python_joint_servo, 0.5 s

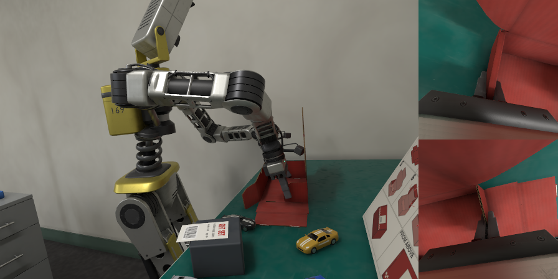R joints 82 12 -117 92 65 -63 100, 433 -26 33, 23 -4 -97, -15 -99 0, 2. L joints 16 39 -37 107 26 -70 32, 461 213 24, 47 -7 -88, -16 -99 0, 9. Torso joints 451. Base. Camera 365 -880 379, -19 97 -16, 98 17 -13
right.servo_j([1.430, 0.211, -2.044, 1.601, 1.136, -1.105, 1.743])
right.gripper.move(0.002)
left.servo_j([0.281, 0.678, -0.646, 1.861, 0.450, -1.223, 0.562])
left.gripper.move(0.009)
torso.move(0.451)
base.move(0.000, 0.000, 0.000)

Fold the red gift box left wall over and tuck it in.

right.servo_j([1.427, 0.208, -2.044, 1.592, 1.143, -1.099, 1.728])
right.gripper.move(0.000)
left.servo_j([0.398, 0.627, -0.664, 1.759, 0.590, -1.407, 0.502])
left.gripper.move(0.000)
